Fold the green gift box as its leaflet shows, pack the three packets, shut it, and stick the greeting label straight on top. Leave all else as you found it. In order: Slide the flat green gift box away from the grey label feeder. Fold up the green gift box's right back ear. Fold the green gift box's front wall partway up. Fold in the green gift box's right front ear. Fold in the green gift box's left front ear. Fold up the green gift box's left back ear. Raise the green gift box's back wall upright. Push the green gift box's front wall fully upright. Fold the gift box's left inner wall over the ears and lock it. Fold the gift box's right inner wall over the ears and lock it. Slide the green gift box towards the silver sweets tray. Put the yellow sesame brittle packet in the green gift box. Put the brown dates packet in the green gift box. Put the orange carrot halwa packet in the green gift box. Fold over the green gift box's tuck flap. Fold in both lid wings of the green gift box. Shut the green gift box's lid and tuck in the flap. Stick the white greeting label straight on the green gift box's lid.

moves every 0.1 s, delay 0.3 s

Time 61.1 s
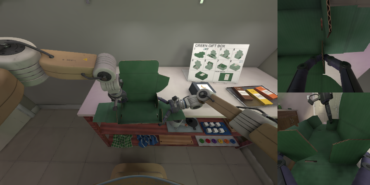C545 R522624336404526496496500600126t500398626i500603628e596579288 L470615343499594535400500497000t500506645i500492646e424530303 E500545

hold
Rt500501501i500493505
Ri500486509
Ri500487508
Rt500504503i500501500
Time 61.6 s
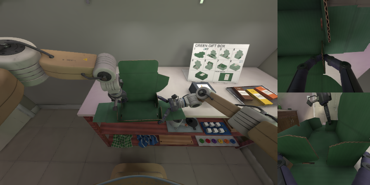C545 R521623337404526496496500600126t500399626i500603628e596578289 L470615343499594535400500497000t500506645i500492646e424530303 E500545

Rt500511508i500495504
Rt500518512i500483510
Rt500518511i500475513
R498498498500500500500t500516509i500475512
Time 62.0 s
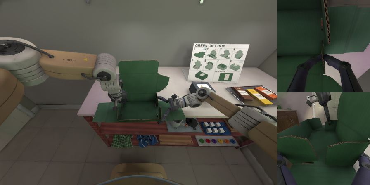C545 R522623337404526497497500600126t500400627i500596633e596578288 L470615342499594535400500497000t500506645i500492646e424530303 E500545

Rt500519510i500470510
Rt500518509
Ri500473508
Rt500518508
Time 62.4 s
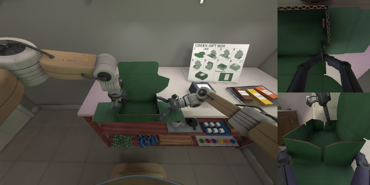C545 R522623337404526497497500600126t500413636i500585640e596578288 L470616342499594534400500497000t500506645i500492646e424530303 E500545

R498499497 L500498499
R498499496500501500500 L500497500500501500500
R498499495500502500500 L500497500500502500500
R498499494501503500500 L500498500500503500500
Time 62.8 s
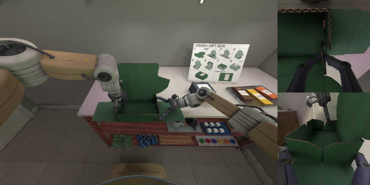C546 R522623337404526497497500600126t500414638i500581640e596578288 L470616342499594534400500497000t500506645i500492646e424530303 E500545

R499499495
R499499496500502500500 L500499500500502500500
hold
Rt500516507i500473508
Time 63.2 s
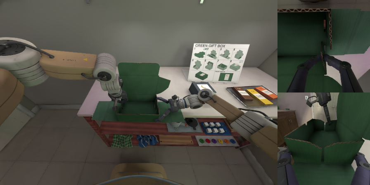C545 R521623335403526500500500600126t500415638i500582640e599582285 L470616343500594534400500500000t500506645i500492646e424530303 E500545

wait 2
L499496498t500494498i500510496
L499492497t500501500i500501500
L499483494t500502500i500498500
L496476492499500499500t500504500i500496500e493479495
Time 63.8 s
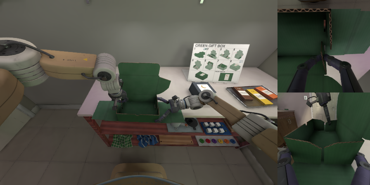C546 R522623335403526500501501600126t500414638i500581640e599582284 L470616343500594534400500501000t500506645i500492646e424530303 E500545

R499500499 L481475491494502496500t500511499i500490499e475476492
L464480490489504493500t500523500i500477500e454485489
R499501499 L452489486488504492500t500528500i500468500
R499502498 L446496481489503492500t500534501i500462500
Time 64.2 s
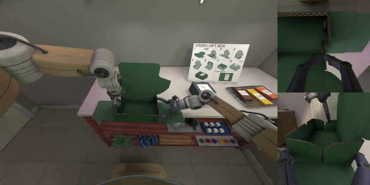C546 R521623335403526500500501600126t500414638i500581640e599582284 L470610342501594534400500501002t500509646i500490646e422526302 E500545

L447501477491502493500t500539500i500461500
Rt500516507i500473509 L448503477492501493500t500535500i500469500
L449507479493501493500t500525499i500479500
L449512483495500493500t500511499i500488499e459513470
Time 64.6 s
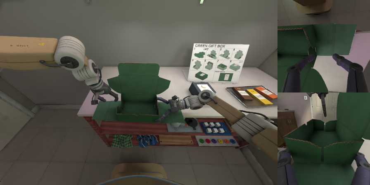C545 R522623335403526501501500600126t500414638i500581640e599582284 L453605336512597520401511505060t500538646i500461647e400522296 E500545

L449518487496499494500t500504499e462519470
L450521491498498494500e469520471
L450524492499497495500
L451526493499497495500
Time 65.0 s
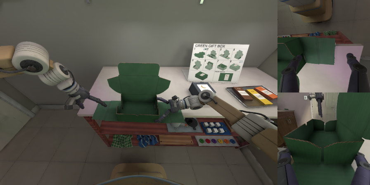C545 R522623335403526501501500600126t500414638i500581640e599582284 L429609327524597510403523505126t500574646i500428647e375530280 E500545

L458531494499498495500
Rt500515507i500471509 L469535495500499496500
L482540496
L495542498500499500500
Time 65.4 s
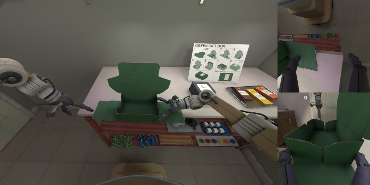C545 R522623336403526501501500600126t500414638i500581640e600582284 L409620324531594509405532501126t500575646i500426647e366537269 E500545

L507532499
L514521498
L518509498
L517500499
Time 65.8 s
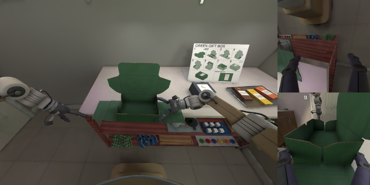C545 R522623336403526501501500600126t500413637i500581640e600582284 L403637323534594509406534500126t500575646i500426647e367545270 E500545

L513491499
L507483499
L506475499e499488499
L508468500i500497499e500483500
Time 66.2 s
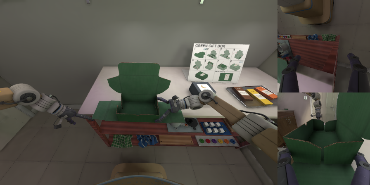C545 R522623336403526501501500600126t500413637i500581640e600582284 L410640323534594509406534500126t500575646i500427647e368546272 E500545

L514458501500502500500i500495498
L520453503500503500500
L528453507500504500500i500494498
L533455512500504500500
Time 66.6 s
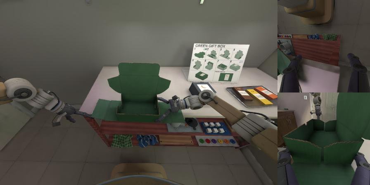C545 R522623336403526501501500600126t500413637i500581640e600582284 L412630323534594509406534500126t500575646i500429648e367540271 E500545

L535462515499503499500i500495498
Rt500516507i500471509 L533471515499502498500
L521484509
L509492503
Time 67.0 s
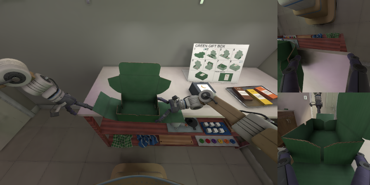C545 R522623336403526501501500600126t500412637i500581640e600583284 L421614326534593508406534505126t500575646i500426647e370534274 E500545

Li500498499
hold
L500499499i500499499
hold
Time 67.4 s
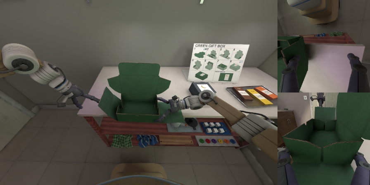C545 R522623336403526501501500600126t500413637i500580641e600583284 L430606330536593507407536506126t500575646i500425646e375531280 E500545

L501499500
L501500500
hold
hold
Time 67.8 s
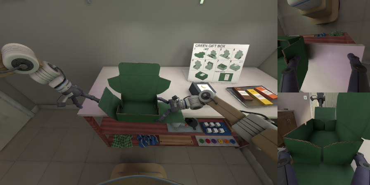C545 R522623336403526501501500600126t500413637i500580641e600583284 L430607330536593507407536506126t500575646i500426646e375531280 E500545

hold
R500498499500500500500 Li500498500
hold
R500499498
hold
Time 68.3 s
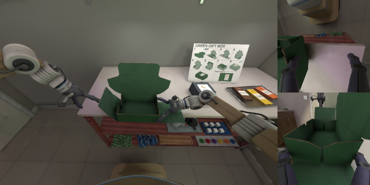C545 R522623336403526501501500600126t500413637i500580641e600583284 L430607330536593507407536506126t500575646i500426646e376531280 E500545

R500498498
hold
Li500499499
hold
Li500499499
Rt500508504i500486505 L504498501500501499500
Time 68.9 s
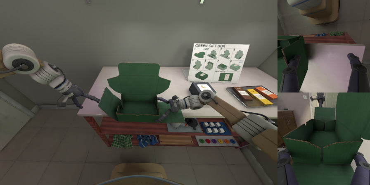C545 R522623336403526501501500600126t500412637i500579641e600583283 L430607330536593507407536506126t500575646i500425647e375531280 E500545

Rt500499500i500500501 L509497504500501496500
Ri500501500 L516496507500501493500
L521495508500500491500
Rt500502501i500498501 L525495508500500491500
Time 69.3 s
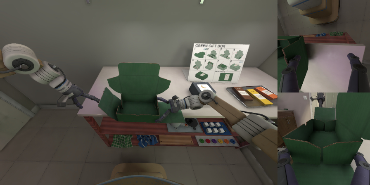C545 R522623336403526501501500600126t500412636i500580641e600583284 L431607331537593506407537507126t500575646i500426647e376531281 E500545

Ri500496502 L528496507500501491500
Ri500494502 L524497505500501492500
Rt500504502i500493503 L513498502
Ri500493503
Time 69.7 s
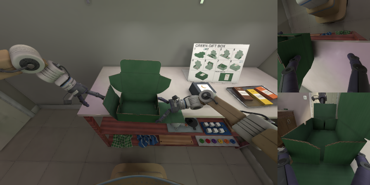C545 R522623336403526501501500600126t500409635i500585639e600583283 L440605334548587506413548507126t500575646i500426647e379534284 E500545

Rt500505502i500492504
Rt500501501i500502500
Rt500503502i500498502 Li500498500
Rt500506504i500492504
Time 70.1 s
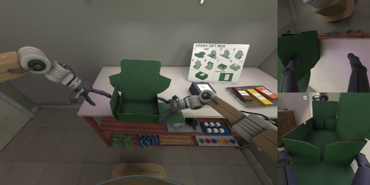C546 R522623336403526501501500600126t500410635i500584639e600583283 L445605335553585505415553508126t500575646i500426646e379535284 E500545

R502499499t500506504
R502499499501499500500t500505503i500492504
Rt500503502i500496503
Rt500502501i500498501 Li500499499
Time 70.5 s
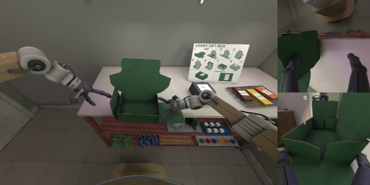C545 R522623336403526501501500600126t500410635i500586638e600582284 L445605336553585505415553508126t500575646i500425647e379535284 E500545

R500498498500500500500t500500501i500499501
Rt500499500i500500501
Ri500500501
Rt500501500i500499500
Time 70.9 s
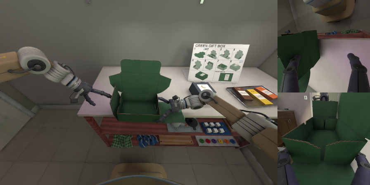C545 R522623336403526501501500600126t500410635i500586638e599582284 L445605336553585505415553508126t500575646i500426647e379535285 E500545

Rt500501500i500498501
Ri500498501
Ri500497502
Rt500504503i500491505
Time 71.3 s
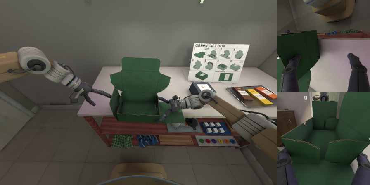C545 R522623336403526501501500600126t500407634i500590636e600582284 L445605335553585505415553508126t500575646i500426646e379535284 E500545

Rt500505503i500489506
Ri500488506 L501499499t500497501i500503500
Rt500505503 L513499501500500498500t500487500i500512500
Rt500506503i500490505 L528498504500500497500i500512500
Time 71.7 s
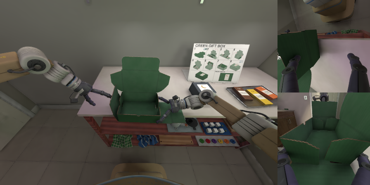C546 R522623336403526501501500600126t500407634i500590636e600582284 L445605335553585505415553508126t500575646i500426646e379535284 E500545

Rt500506504i500490505 L536498503500500499500t500489500i500511500
Rt500507504i500489505 L538499500500500502500t500493500i500510500
Rt500507504i500488505 L537502497501499506500t500495500i500511500
Rt500508505i500487506 L533507496501499510500t500495500i500510500e533493520
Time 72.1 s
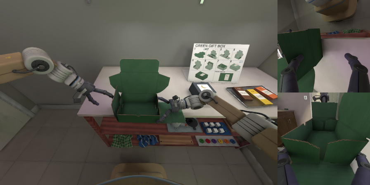C545 R522623336403526501501500600126t500409635i500585639e600582284 L452605337555583505417555508108t500563646i500438647e384536288 E500545

Rt500509505i500486506 L528512496501499514500t500494500i500511500e539492521
L523517497501499516500t500493500i500511500e544493520
Rt500511506i500485506 L516520497501498517500t500492500i500512500e545496517
Rt500511506i500485506 L509521497501498518500t500491500i500512500e545497514
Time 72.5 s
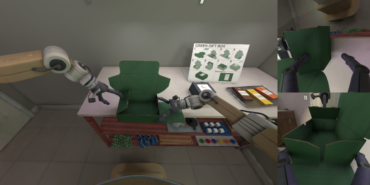C545 R523623336403526501501500600126t500410636i500583640e600582284 L466607336547588506412546507087t500556646i500452647e396534296 E500545

Rt500512506i500484506 L502520498501498518500t500491500i500507500e545498510
Rt500513507i500482507e498499503 L498517498501498518500t500491500i500498500
R499499499t500514507i500481507 L497512498501499516500t500492500
Rt500515507i500479507 L498508499501499514500t500489500
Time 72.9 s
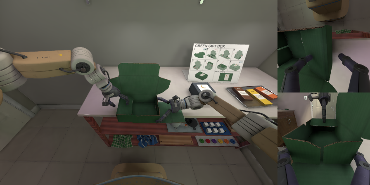C545 R522623336403526500501500600126t500411636i500581641e599582284 L472615336525597507403524506066t500546646i500464647e413532302 E500545

Rt500516507i500478507 L499507498501499510500t500488500
Rt500517508i500476508 L501503499501499506500t500492500
Rt500517508i500475508 L500501499t500499499i500509499
Rt500518508i500473508 L500500499500500501500t500501499i500510499
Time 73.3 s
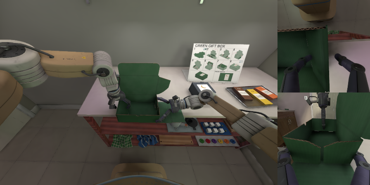C545 R522623336403526500500500600126t500412637i500581641e599582285 L471620336506599508400506504061t500537646i500459646e424531303 E500545

Rt500519508i500472508 Lt500497499i500513499
Lt500496499
Li500510499
Lt500496500i500509499
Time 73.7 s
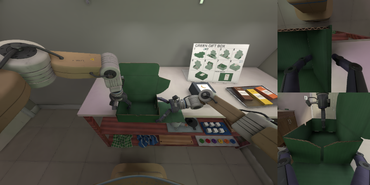C545 R522623336403526500500500600126t500412637i500580641e599582285 L471621336500600509400500504051t500531646i500463646e429532303 E500545

Lt500497500i500509499
Lt500497500
Lt500497500i500509499
Lt500497500
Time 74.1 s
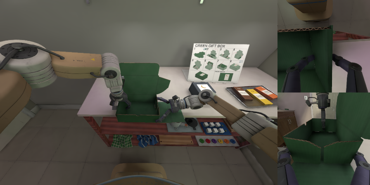C545 R522623336403526500500500600126t500413637i500580641e599582284 L471621336500600509400500504040t500526645i500469646e429532303 E500545

Lt500497500i500508499
Lt500496499i500508498
Lt500494499i500510498
L499500499t500493499i500511498
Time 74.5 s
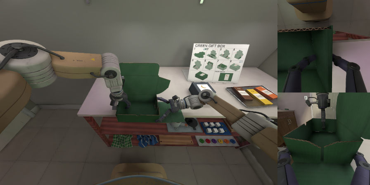C545 R522623336403526500500500600126t500413637i500580641e599582284 L471621336500600509400500504033t500523645i500473646e429532303 E500545

L498502499t500493498i500511497
L498504499t500491497i500511497
L498505498t500490497i500511497
L498504498t500490497i500510497
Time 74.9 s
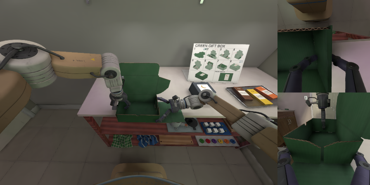C545 R522623336403526500500500600126t500413637i500580641e599582284 L471622336500600509400500503027t500521645i500477646e429532303 E500545

L498503499t500490497i500509498
L498502499t500489497i500509498
L498501498t500489497i500510498
L498500498t500489496i500510497
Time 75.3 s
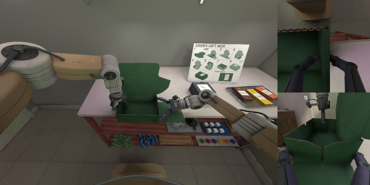C545 R522623336403526500500500600126t500413637i500580641e599582284 L470623336500600509400500503015t500516644i500485644e428533303 E500545

L499500498t500488496i500511496
L499500498t500488495i500513495
Lt500487495i500514494
Lt500487494i500517493
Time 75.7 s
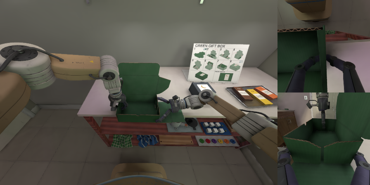C545 R522623336403526500500500600126t500413637i500580641e599582284 L469624336500600509400500503004t500511643i500489643e427533303 E500545

Lt500486494i500518492
Lt500485493i500519491
Lt500484492i500521490
hold
Rt500513506i500480507
R498500497t500504502i500494503 L499500498t500488495i500516493
Rt500499499i500501499 Lt500490496i500512495
R504501496t500497497i500503498 Lt500493497i500509497
R511501496t500494496i500506497 Lt500494498i500507498
R516501497t500487490i500518490 L499500499t500495498i500506498
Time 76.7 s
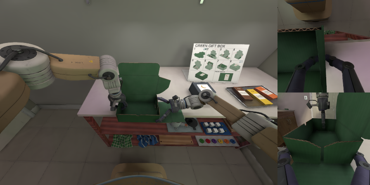C545 R522623336403526501501500600126t500412637i500582640e599582284 L468624336500600509400500503003t500509644i500489644e426533303 E500545

R516499497t500487490i500520488 Li500506499
R510499498t500492494i500514492 Li500505499
Rt500498499i500505497 Lt500496499i500504499
Rt500499499
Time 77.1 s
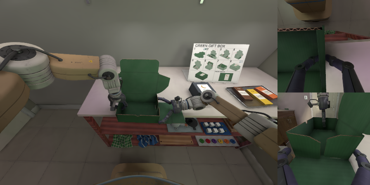C545 R527624335403526501501500600126t500403630i500593634e601581284 L468624336500600509400500504005t500510644i500488645e426533303 E500545

Lt500495499i500505499
Ri500499500
hold
R498498498 Li500506498
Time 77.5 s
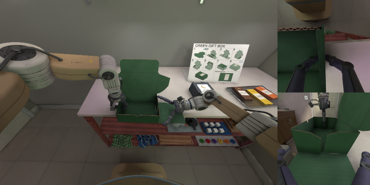C545 R529624335403526501501500600126t500399626i500602629e601580284 L468624336500600509400500503005t500509644i500487646e426533303 E500545

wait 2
R499497495t500501501i500499501
R501494482t500512510i500487508
R504488470
R505475471500501499500t500512510i500488508
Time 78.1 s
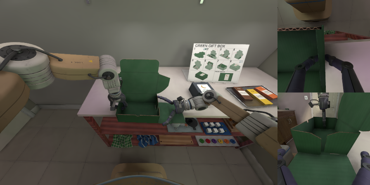C545 R529624335403526501501500600126t500399626i500601629e602581283 L468624336500600509400500503005t500509645i500487646e426533303 E500545

R502462482500502498500t500512509i500490507
R495455493500502497500t500512508i500487508
R486457500500502497500t500512508i500486508
R471472505500501498500t500511505i500487506
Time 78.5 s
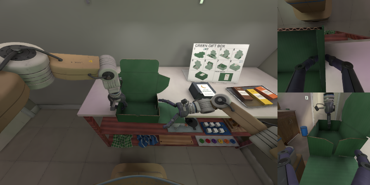C545 R530615325404528502503500600126t500413638i500588638e612585271 L468624336500600509400500503005t500509645i500487645e426533304 E500545

R457486509t500509502i500489503
R449496512t500508501i500490502
R447499512i500487501
R450500510t500503500i500488500
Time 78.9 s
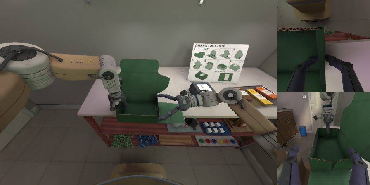C545 R520604327405531504504500600126t500427646i500573646e608585275 L468624336500600509400500503005t500509645i500487645e426533304 E500545

R451500509t500509500i500489500
R455501507t500509500i500489500
R458502505t500509500i500489500
R461503503t500507500i500489500
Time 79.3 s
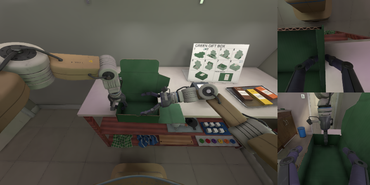C545 R499604332405531504504500600108t500434646i500558647e594587283 L468624336500600509400500503005t500509645i500487645e426533303 E500545

R461502503t500507500i500489500
R462502503t500507500i500489500
R466502503t500508500i500495500
R476505502t500509500i500495500
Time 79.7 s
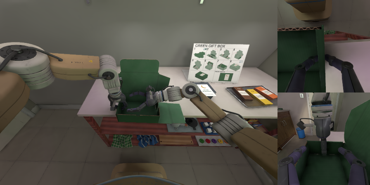C545 R484605334405531504504500600087t500444646i500548647e584587287 L469624336500600509400500503005t500509645i500487645e426533303 E500545

R488509500t500509500
R497511499t500509500
R500511499t500499500i500495500
R500515499t500509499i500482497
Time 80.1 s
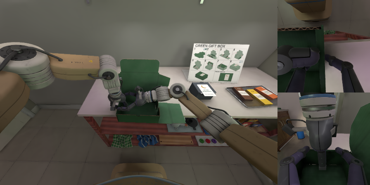C545 R472608336405531504504500600068t500455646i500539647e572586290 L469624336500600509400500504005t500509645i500487646e427533303 E500545

R500517499t500519497i500470492
R501517497t500524496i500466490
Rt500524496i500473492
Rt500519498i500491499
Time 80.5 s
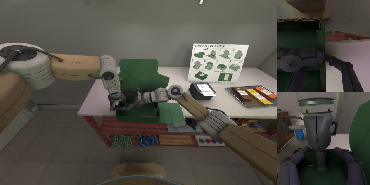C545 R471608337404528504504500600066t500454646i500536646e571586290 L468624337500600509400500503005t500509645i500487646e426533304 E500545

R502516500t500512499i500506503 L499500499
Rt500506500i500513505
Rt500502500i500517505 Lt500497499i500505499
R503517501t500500501i500519505 Lt500499500i500502500
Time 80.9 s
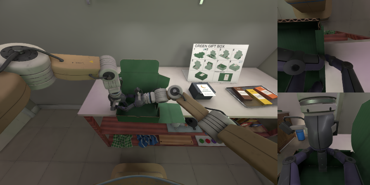C545 R471609336404528503504501600031t500466645i500513641e571586291 L468624337500600509400500503005t500509645i500487646e427534304 E500545

Rt500499501i500520506 Lt500501500i500499500
R503518501i500520505 Lt500503500i500497500
R502519500t500499501i500519505 Lt500505500i500495500
Rt500499500i500519504 Lt500513500i500489500
Rt500498500 Lt500511501i500492500
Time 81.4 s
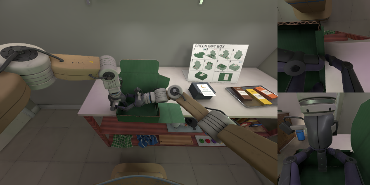C545 R471609337404527503504501600035t500465646i500516642e570586291 L468624337500600509400500504007t500510645i500486646e427534305 E500545

Ri500518504 Li500495500
Lt500503501
Ri500519505
hold
